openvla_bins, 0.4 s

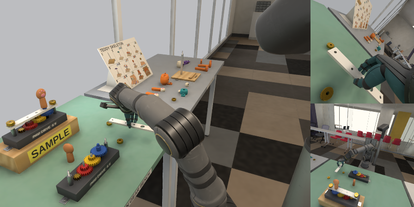R -97 81 918, -4 86 50, 32 -47 82, 21, tips 13 22 104, 19 55 106, 5 55 105. Base. Camera 548, 0 -90 -44

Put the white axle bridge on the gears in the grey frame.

116 114 96 153 87 122 18 128 128 128 128 128 128 128 128 128 128 128 128
